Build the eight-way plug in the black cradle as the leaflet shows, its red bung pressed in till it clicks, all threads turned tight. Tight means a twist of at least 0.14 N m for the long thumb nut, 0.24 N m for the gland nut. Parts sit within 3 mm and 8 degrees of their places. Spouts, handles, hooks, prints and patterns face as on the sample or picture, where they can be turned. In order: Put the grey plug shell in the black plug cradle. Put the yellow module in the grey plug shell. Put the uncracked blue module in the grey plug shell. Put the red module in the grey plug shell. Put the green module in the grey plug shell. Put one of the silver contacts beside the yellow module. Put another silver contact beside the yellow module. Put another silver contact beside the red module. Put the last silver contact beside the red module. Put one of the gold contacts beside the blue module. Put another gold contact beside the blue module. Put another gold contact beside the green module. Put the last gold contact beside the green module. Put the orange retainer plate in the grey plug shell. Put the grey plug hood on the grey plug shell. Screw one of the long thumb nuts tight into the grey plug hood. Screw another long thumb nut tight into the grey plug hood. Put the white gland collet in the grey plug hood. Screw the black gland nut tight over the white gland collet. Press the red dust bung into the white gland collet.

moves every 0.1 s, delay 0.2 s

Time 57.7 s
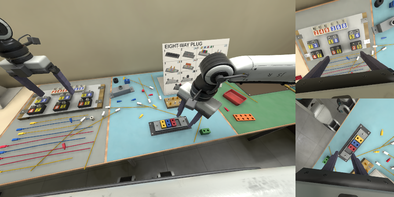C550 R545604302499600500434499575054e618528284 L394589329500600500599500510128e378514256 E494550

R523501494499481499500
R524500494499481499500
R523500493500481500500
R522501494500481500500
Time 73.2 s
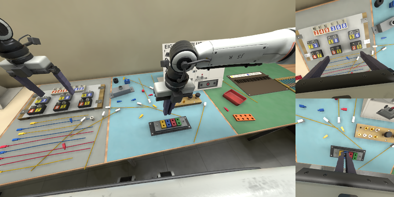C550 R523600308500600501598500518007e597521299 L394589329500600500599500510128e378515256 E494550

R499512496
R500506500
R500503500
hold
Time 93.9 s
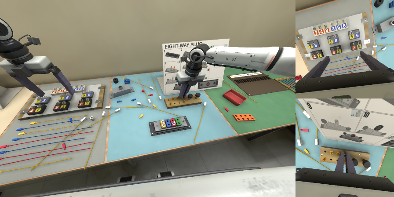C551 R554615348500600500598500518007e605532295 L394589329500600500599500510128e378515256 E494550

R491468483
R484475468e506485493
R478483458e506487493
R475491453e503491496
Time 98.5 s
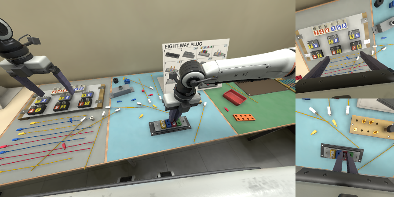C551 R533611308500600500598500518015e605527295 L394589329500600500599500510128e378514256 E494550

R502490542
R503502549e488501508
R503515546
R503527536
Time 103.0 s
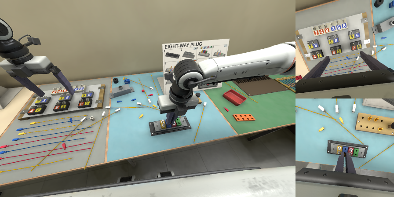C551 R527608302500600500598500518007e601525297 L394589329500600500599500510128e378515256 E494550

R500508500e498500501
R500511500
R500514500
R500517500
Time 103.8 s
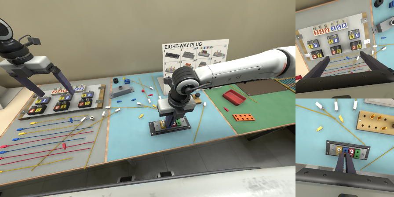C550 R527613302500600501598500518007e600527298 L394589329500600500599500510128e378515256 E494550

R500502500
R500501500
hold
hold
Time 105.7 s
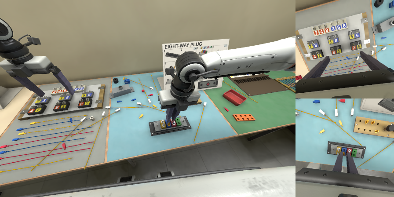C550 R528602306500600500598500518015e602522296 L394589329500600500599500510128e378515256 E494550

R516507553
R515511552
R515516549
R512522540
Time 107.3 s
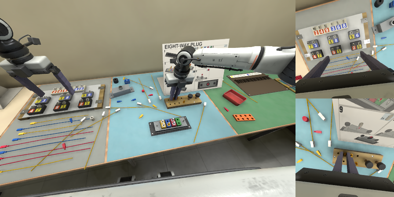C550 R540617345500600500598500518015e597532300 L394589329500600500599500510128e378515256 E494550

hold
hold
R500499499
R500498500
R500493500
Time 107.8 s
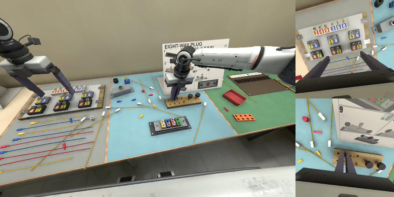C551 R540617345500600500598500518007e597532300 L394589329500600500599500510128e378515256 E494550

R500485500
R499476498
R498468494
R495467485e504480495
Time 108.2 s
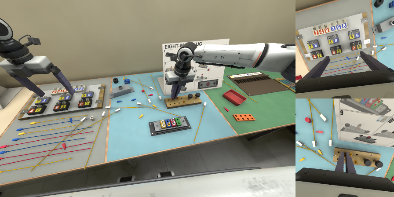C551 R540612345500600500598500518007e598531299 L394589329500600500599500510128e378515256 E494550

R490472472
R486480460
R483488452
R482494449
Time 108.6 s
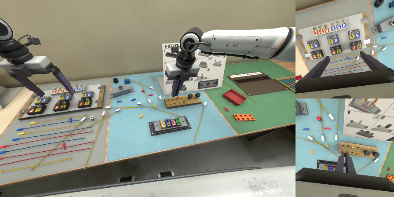C551 R537599336500600501598500518007e600523297 L394589329500600500599500510128e378515256 E494550

R482499449
R484507455
R488518466
R492523479
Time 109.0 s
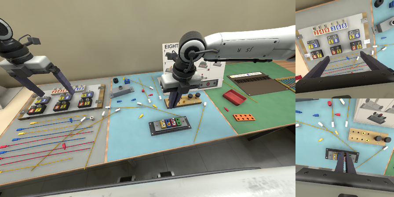C550 R529597314500600501598499518007e602520296 L394589329500600500599500510128e378514256 E494550

R496521490
R499516497e498504502
R500510499
R500504501
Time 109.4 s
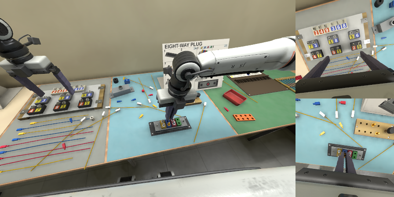C551 R526606306500600500598500518007e600523297 L394589329500600500599500510128e378515256 E494550

R500502500
hold
hold
hold
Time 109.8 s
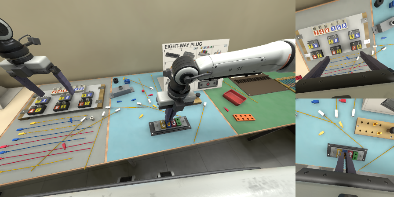C551 R526608306500600500598500518007e599524298 L394589329500600500599500510128e378515256 E494550

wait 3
R500501501
R500504501
R500507500
R500510500
R500513500
R500517500
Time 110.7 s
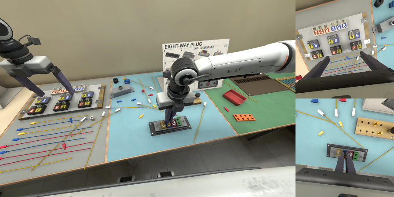C551 R526609306500600500598500518007e599525298 L394589329500600500599500510128e378515256 E494550

R500517500
R500513500
R501508500
R501504500
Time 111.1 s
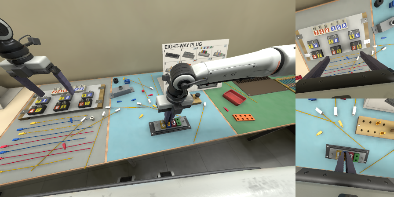C550 R526613307500600500598500518007e598527299 L394589329500600500599500510128e378515256 E494550

R501502500
R500501500
hold
hold
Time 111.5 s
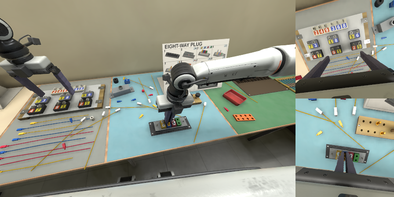C550 R526612307500600500598500518007e599527298 L394589329500600500599500510128e378515256 E494550

R500501500500500500510
R501501500500500500508
hold
hold
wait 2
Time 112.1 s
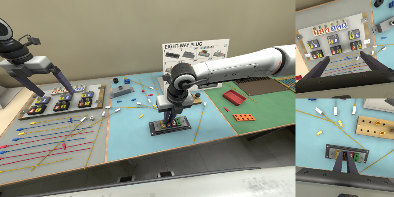C550 R527613306500600500598500518017e599527298 L394589329500600500599500510128e378515256 E494550

hold
R499499500
R499496500
R500488501
R502480504
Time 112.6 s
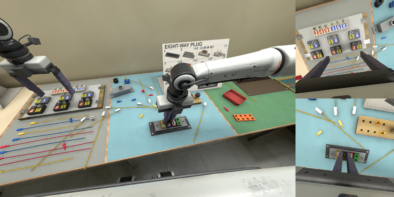C551 R526613306500600500598500518015e599527298 L394589329500600500599500510128e378515256 E494550

R507476512
R512477523
R518485535
R523495544
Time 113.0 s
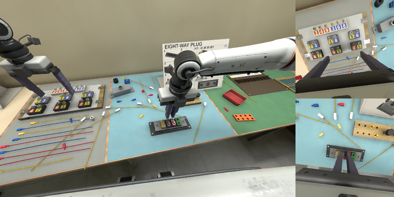C550 R528604310500600500598500518015e601524297 L394589329500600500599500510128e378515256 E494550

R525502548e505501497
R525506549
R524511547
R522517542
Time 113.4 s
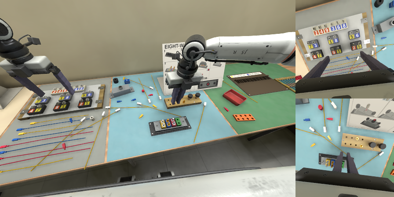C551 R538602329500600500598500518015e604523295 L394589329500600500599500510128e378514256 E494550

R515523530
R509527518
R504524508
R501517502
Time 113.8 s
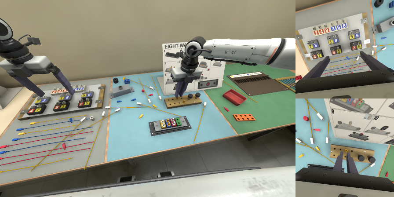C551 R546610345500600499598500518015e602528297 L394589329500600500599500510128e378515256 E494550

R500509501
R500504500
hold
hold
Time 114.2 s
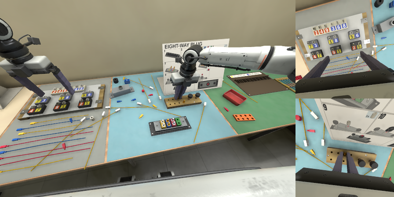C551 R547616346500600500598500518015e601532297 L394589329500600500599500510128e378515256 E494550

hold
R499500500500500500485
hold
hold
hold
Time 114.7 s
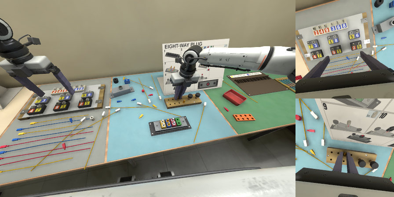C551 R547616346500600500598500518015e601532297 L394589329500600500599500510128e378515256 E494550

hold
hold
R500499500
R500497500
R500488499
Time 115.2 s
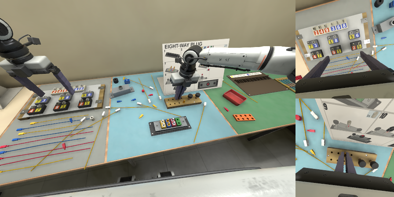C551 R547616346500600500598500518007e601532298 L394589329500600500599500510128e378515256 E494550

R500476497
R498469488
R496469474
R494474461
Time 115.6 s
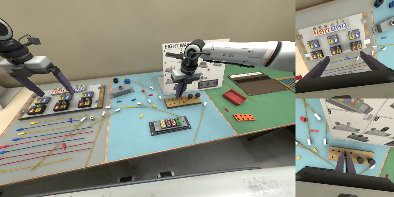C551 R546609345500600500598500518007e602529297 L394589329500600500599500510128e378515256 E494550

R492482451e515487487
R492488447e514489487
R491490445498501500500e512492489
R492497448e508496492
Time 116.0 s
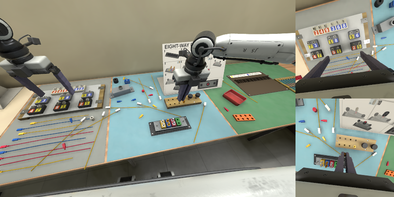C551 R544599327500600501598500518007e608524292 L394589329500600500599500510128e378515256 E494550

R493508455
R495518467
R497522483
R499520494
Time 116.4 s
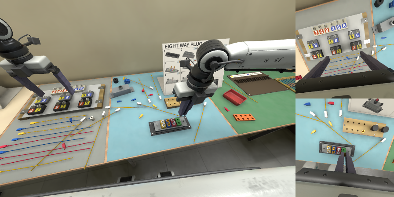C550 R540600307500600500598500518007e612521288 L394588329500600500599500510128e378515256 E494550

R500513499
R499507501
hold
R500501500
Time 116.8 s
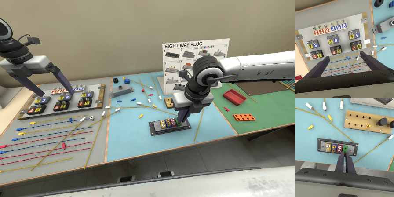C551 R540607304500600499598500517007e612525289 L394588329500600500599500510128e378514256 E494550

hold
hold
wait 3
R501502500
R501504500
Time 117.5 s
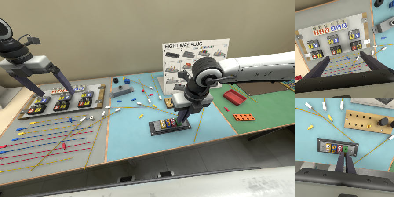C551 R540607304500600500598500517007e612525289 L394588329500600500599500510128e378514256 E494550

R500507500
R500510500
R500513500
R500516500
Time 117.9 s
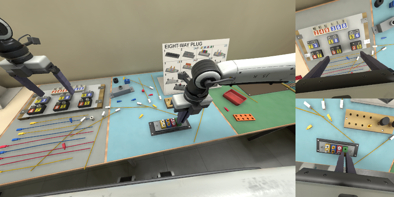C550 R540609304500600500598500517007e612526289 L394588329500600500599500510128e378514256 E494550

R500515500
R500512500
R500509500500500500500
R500505500
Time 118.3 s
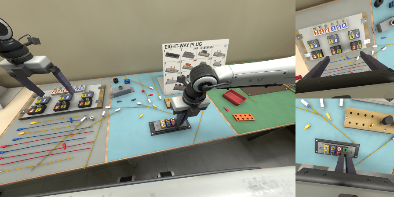C550 R540613304500600500598500517007e612528290 L394588329500600500599500510128e378515256 E494550

R500502500
R500501500
hold
hold
hold
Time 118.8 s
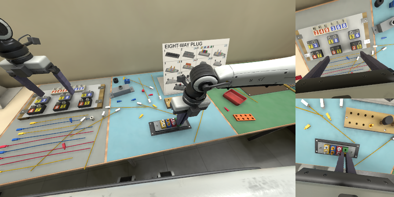C550 R540612304500600500598500517007e612528290 L394588329500600500599500510128e378514256 E494550

R500501500500500500510
R500501500500500500508
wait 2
R500499500
R500497500
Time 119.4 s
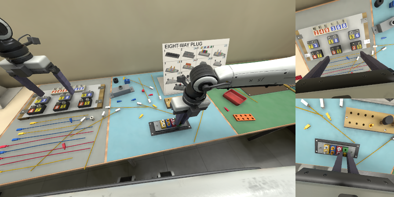C551 R540612304500600500598500517015e612528290 L394588329500600500599500510128e378514256 E494550

R500490501
R501479502e503487496
R505474511
R511476525
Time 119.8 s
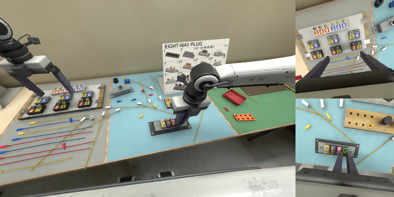C551 R540610304500600500598500517015e612527290 L394588329500600500599500510128e378514256 E494550

R516485537
R520496546
R521505550500499500500
R522510550
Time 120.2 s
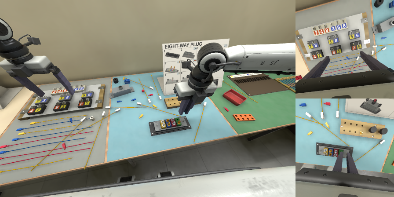C550 R544601314500600500598500517015e614523287 L394589329500600500599500510128e378515256 E494550

R519517542
R513526531e492507508
R507529519e494507506
R503525508e497510504
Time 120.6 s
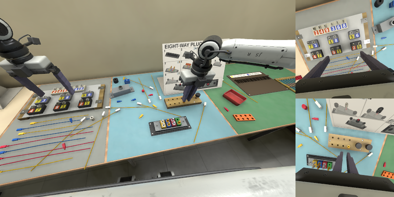C551 R553605334500600499598500518015e612527289 L394589329500600500599500510128e378514256 E494550

R501517502
R500509500
R500504499
hold
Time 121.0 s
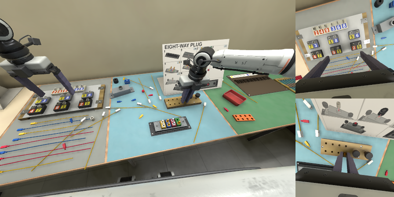C551 R555616339500600500598500518015e610531291 L394589329500600500599500510128e378515256 E494550

hold
hold
R500500500500500500485
hold
hold
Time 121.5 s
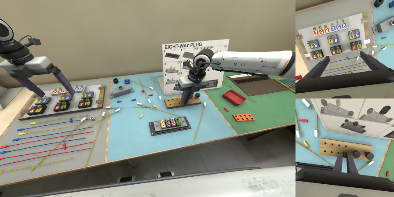C551 R555617339500600500598500518015e610531291 L394589329500600500599500510128e378515256 E494550

hold
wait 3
R500498500
R499492500
R499484499
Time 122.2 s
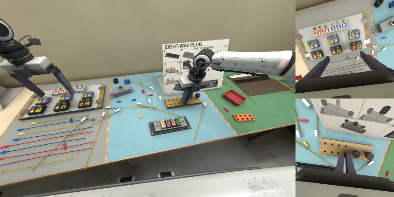C551 R555617339500600500598500518007e610531291 L394589329500600500599500510128e378515256 E494550

R497476493
R492469485
R486469474
R480475463
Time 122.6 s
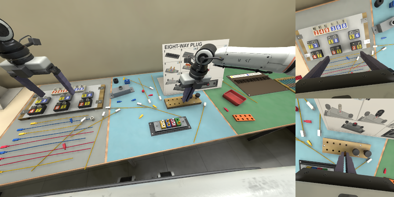C551 R555611338500600500598500518007e611529290 L394589329500600500599500510128e378515256 E494550

R477483456e501488496
R476490454e498489499
R478501459
R483513469
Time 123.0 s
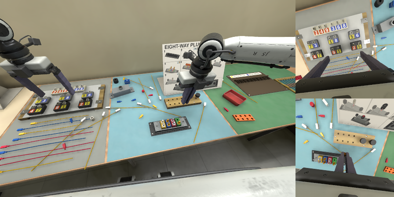C550 R547599323500600501598500518007e613523288 L394589329500600500599500510128e378515256 E494550

R490520480
R495520490
R498515497
R500509500
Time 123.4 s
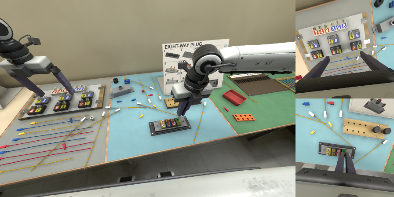C551 R540603309500600500598500518007e611523290 L394589329500600500599500510128e378515256 E494550

R500504500
R500502500
hold
hold
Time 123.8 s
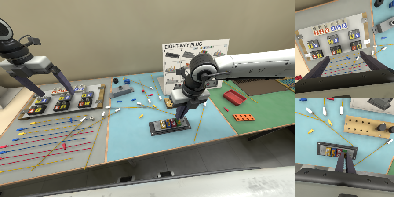C551 R539607308500600500598500518007e611526290 L394589329500600500599500510128e378515256 E494550

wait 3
R500501500
R500502500
R500505500
R500508500
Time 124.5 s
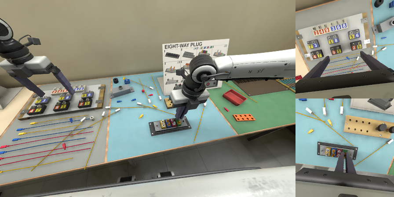C551 R539608308500600500598500518007e610526290 L394589329500600500599500510128e378515256 E494550

R500511500
R500514500
R500517500
R500514500
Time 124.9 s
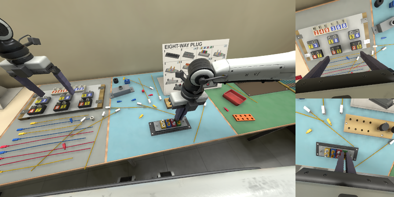C550 R539611309500600500598500518007e610527291 L394589329500600500599500510128e378515256 E494550

hold
R501507499
R501503499
R501502499
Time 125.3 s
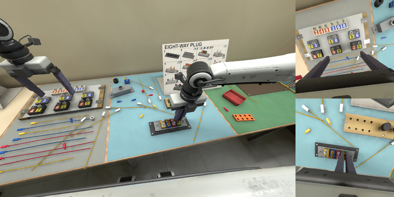C550 R539613309500600500598500518007e610528292 L394589329500600500599500510128e378515256 E494550

R500501499
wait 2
R500501500500501500510
R500501500500501500508
hold
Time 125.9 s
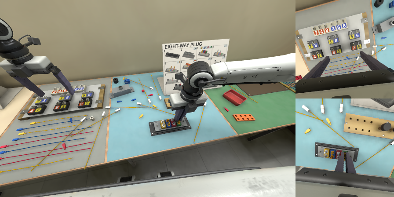C550 R539613309500600500598500518007e610528291 L394589329500600500599500510128e378515256 E494550

hold
hold
hold
R500499500
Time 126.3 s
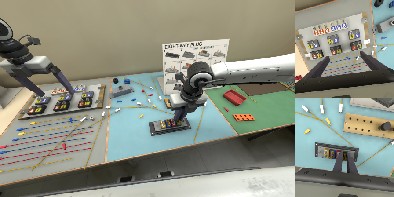C551 R539613309500600500598500517015e610528291 L394589329500600500599500510128e378515256 E494550

R500498500
R501493500500499500500
R501486500500498500500e502490497
R505479500500494500500
R512476501499489500500
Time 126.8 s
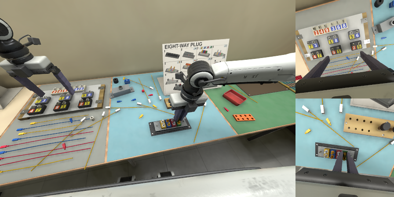C551 R539611309500600500598500518015e610528291 L394589329500600500599500510128e378515256 E494550

R522479502499486500500
R534488503500483500500
R543496503500481500500
R549502503500481500500
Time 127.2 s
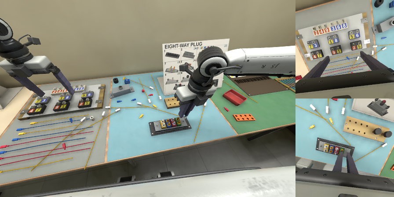C551 R545602309500600500595500532015e615524286 L394589329500600500599500510128e378515256 E494550

R551504504500481499500
R552505504500480499500
R551505504500480499500
R551504504500481499500
